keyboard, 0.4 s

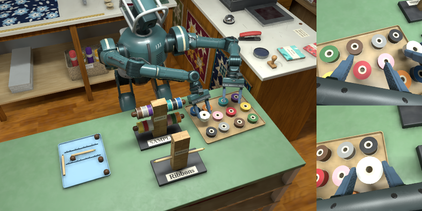R 236 1146 1016, 31 76 -57, -89 3 -45, 57. L 386 1110 1077, -6 75 -66, -99 5 15, 69. Base. Camera 1219, 0 73 69, 100 1 0

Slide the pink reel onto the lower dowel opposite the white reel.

R> a5 r76 s3 i5 e3 l4 x8 L> a47 f24 s16 i1 q4 j2
